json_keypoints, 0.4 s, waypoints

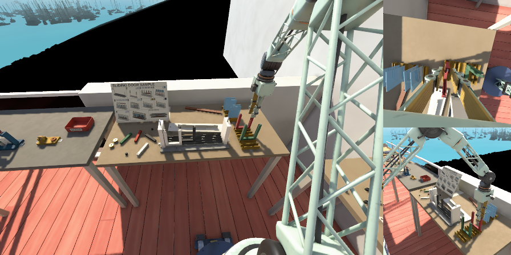R 824 -262 168, 0 0 -100, -100 0 0, 30. Base. Camera 62 205 782, 72 -5 -69, -7 -100 0
{"arm": {"points": [824.1, -262.0, 288.1, 848.8, -262.2, 168.0, 798.4, -262.3, 168.2]}, "base": [0.0, 0.0, 0.000]}

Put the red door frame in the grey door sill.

{"arm": {"points": [823.8, -262.1, 279.1, 848.8, -262.0, 159.1, 798.4, -262.5, 159.2]}}
